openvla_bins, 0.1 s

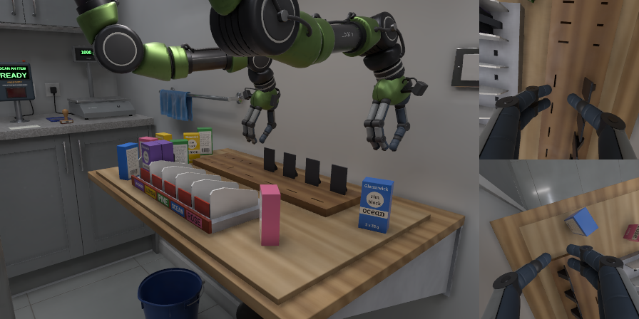R 328 -36 773, -6 100 6, -89 -3 -46, 23, tips 0 -21 146, 12 20 146, -12 20 146. L 52 -64 1019, -19 95 25, 75 -2 66, 24, tips 0 21 146, 12 -20 147, -12 -20 147. Base. Camera 338, 0 -97 -25

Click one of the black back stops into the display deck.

128 128 128 128 128 128 47 128 128 128 128 128 128 128 128 128 135 129 135 129 128 129 49 128 128 128 128 128 128 128 128 128 128 128 128
